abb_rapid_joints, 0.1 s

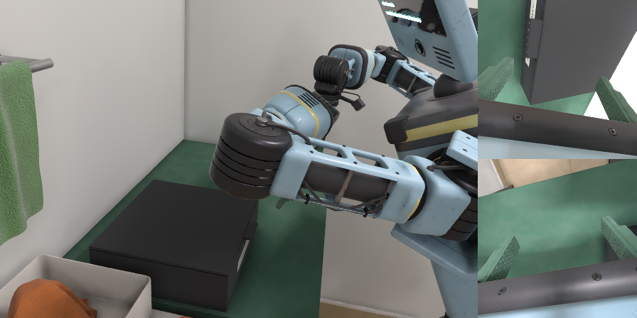R joints 134 37 -91 119 -74 91 -116, 410 -126 214, 0 1 -100, -31 95 1, 110. L joints 135 42 -96 135 75 -96 20, 437 179 203, 47 16 -87, 83 27 49, 110. Torso joints 397. Base. Camera 74 925 629, 45 -80 -40, -86 -51 6
T_ROB_R: MoveAbsJ [133.6,36.7,-91.0,118.8,-74.5,91.1,-115.9], vmax, fine, tool0;
T_ROB_R: g_MoveTo 109.8;
T_ROB_L: MoveAbsJ [134.5,42.2,-95.9,135.3,75.2,-95.6,19.7], vmax, fine, tool0;
T_ROB_L: g_MoveTo 109.7;
Set_torso [397.4];
Set_base [0.0,0.0,0.0];

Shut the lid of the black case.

T_ROB_L: MoveAbsJ [136.0,46.0,-94.5,136.1,77.3,-95.9,16.4], vmax, fine, tool0;
Set_base [0.2,0.0,0.0];
